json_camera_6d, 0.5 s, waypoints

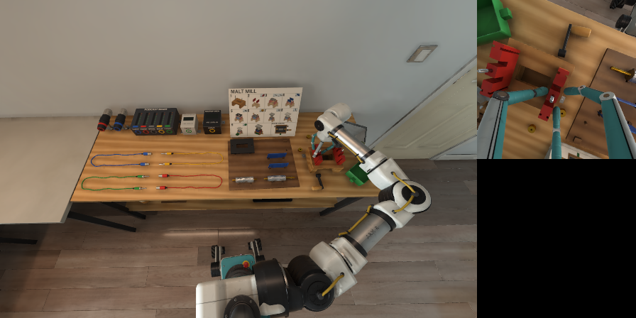R 431 -37 990, 8 50 86, -99 -6 13, 37, tips 0 -25 199, 20 12 199, -23 13 199. Base. Camera 978, -1 -47 -88
{"arm": {"position": [0.431, -0.037, 0.990], "rotation": [-0.116, 0.865, -0.488, -0.990, -0.059, 0.131], "gripper": 0.037, "thumb": [0.000, -0.025, 0.199], "index": [0.020, 0.012, 0.199], "middle": [-0.023, 0.013, 0.199]}, "base": [0.000, 0.000, 0.000]}

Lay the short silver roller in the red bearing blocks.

{"arm": {"position": [0.400, -0.059, 0.936], "rotation": [-0.242, 0.848, -0.471, -0.968, -0.176, 0.181], "gripper": 0.039, "thumb": [0.000, -0.026, 0.200], "index": [0.022, 0.013, 0.199], "middle": [-0.023, 0.013, 0.199]}, "base": [0.000, 0.000, 0.000]}
